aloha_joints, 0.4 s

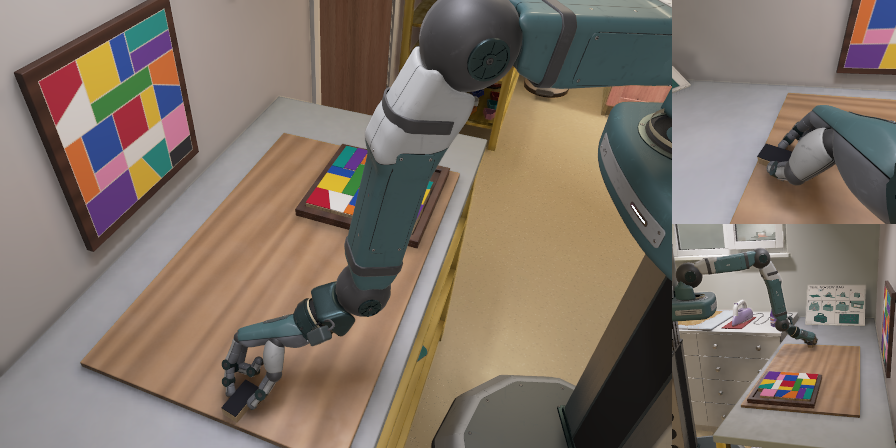R joints -15 74 96 -44 56, 647 194 33, 30 60 -75, 90 -45 0, 12, tips 15 28 124, 15 66 125, 7 44 68. Torso joints 763. Base. Camera 492 621 746, 3 -75 -66, -100 -5 0
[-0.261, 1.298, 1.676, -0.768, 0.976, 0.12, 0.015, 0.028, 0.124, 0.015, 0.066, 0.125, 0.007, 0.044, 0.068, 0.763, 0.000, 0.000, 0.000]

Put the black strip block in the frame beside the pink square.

[-0.262, 1.265, 1.660, -0.646, 0.857, 0.00, 0.016, 0.035, 0.122, 0.016, 0.059, 0.124, 0.007, 0.044, 0.066, 0.763, 0.000, 0.000, 0.000]
